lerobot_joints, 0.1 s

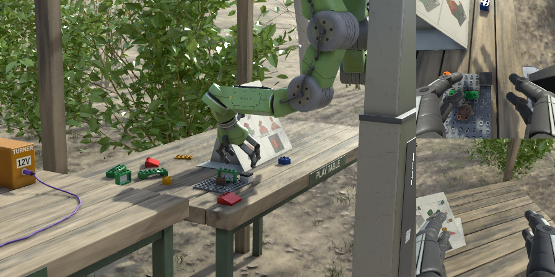R joints 77 -12 43 90 77 -105 75, 354 -618 339, 77 -26 -58, -31 -95 1, 126, tips 18 -74 147, 18 74 147, -18 74 147, -18 -74 147. L joints -7 -33 41 80 66 -102 36, 348 23 89, -1 -57 -82, -100 1 0, 77, tips 18 47 147, 18 -46 146, -18 -46 147, -18 46 147. Torso joints 780. Base. Camera -629 1782 585, 52 -83 -21, -85 -53 0
{"right_j1.pos": 77.5, "right_j2.pos": -11.9, "right_j3.pos": 43.3, "right_j4.pos": 89.9, "right_j5.pos": 77.5, "right_j6.pos": -104.7, "right_j7.pos": 74.9, "right_grip.pos": 100, "right_thumb_x.pos": 18.4, "right_thumb_y.pos": -73.9, "right_thumb_z.pos": 146.7, "right_index_x.pos": 18.4, "right_index_y.pos": 73.7, "right_index_z.pos": 146.7, "right_middle_x.pos": -18.4, "right_middle_y.pos": 73.7, "right_middle_z.pos": 146.7, "right_ring_x.pos": -18.4, "right_ring_y.pos": -73.7, "right_ring_z.pos": 146.7, "left_j1.pos": -6.6, "left_j2.pos": -32.9, "left_j3.pos": 40.9, "left_j4.pos": 79.8, "left_j5.pos": 66.3, "left_j6.pos": -102.3, "left_j7.pos": 35.8, "left_grip.pos": 61, "left_thumb_x.pos": 18.3, "left_thumb_y.pos": 46.6, "left_thumb_z.pos": 146.7, "left_index_x.pos": 18.4, "left_index_y.pos": -46.4, "left_index_z.pos": 146.5, "left_middle_x.pos": -18.4, "left_middle_y.pos": -46.5, "left_middle_z.pos": 146.9, "left_ring_x.pos": -18.4, "left_ring_y.pos": 45.9, "left_ring_z.pos": 146.6, "t1.pos": 779.7, "forward.pos": 0.0, "left.pos": 0.0, "turn_left.pos": 0.0}

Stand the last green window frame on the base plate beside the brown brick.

{"right_j1.pos": 77.5, "right_j2.pos": -11.9, "right_j3.pos": 43.3, "right_j4.pos": 89.9, "right_j5.pos": 77.4, "right_j6.pos": -104.7, "right_j7.pos": 74.8, "right_grip.pos": 100, "right_thumb_x.pos": 18.4, "right_thumb_y.pos": -73.8, "right_thumb_z.pos": 146.7, "right_index_x.pos": 18.4, "right_index_y.pos": 73.6, "right_index_z.pos": 146.7, "right_middle_x.pos": -18.4, "right_middle_y.pos": 73.6, "right_middle_z.pos": 146.7, "right_ring_x.pos": -18.4, "right_ring_y.pos": -73.6, "right_ring_z.pos": 146.7, "left_j1.pos": -4.1, "left_j2.pos": -32.9, "left_j3.pos": 42.9, "left_j4.pos": 80.4, "left_j5.pos": 66.6, "left_j6.pos": -103.3, "left_j7.pos": 39.3, "left_grip.pos": 61, "left_thumb_x.pos": 18.3, "left_thumb_y.pos": 46.7, "left_thumb_z.pos": 146.7, "left_index_x.pos": 18.4, "left_index_y.pos": -46.1, "left_index_z.pos": 146.5, "left_middle_x.pos": -18.4, "left_middle_y.pos": -46.7, "left_middle_z.pos": 146.8, "left_ring_x.pos": -18.4, "left_ring_y.pos": 45.9, "left_ring_z.pos": 146.6, "t1.pos": 779.7, "forward.pos": -0.1, "left.pos": 0.0, "turn_left.pos": 0.0}
